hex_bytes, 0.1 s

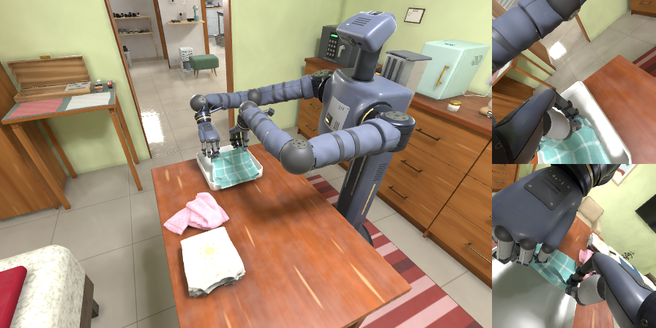R -131 573 835, 5 99 -11, 41 -12 -90, 0, tips 16 36 125, 21 50 126, 8 49 125, -13 47 122, -28 49 109. L -10 572 889, 5 99 -11, 41 -12 -91, 0, tips 15 -39 125, 22 -52 126, 6 -52 126, -13 -47 122, -28 -49 109. Base. Camera 679, 0 60 80, 100 0 0

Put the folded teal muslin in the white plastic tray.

7FF7B683F7E87F67FFFFF8008008008008008008008008008008008008008008008037B283C7E180D801FFF800800800800800800800800800800800800800800800800800800
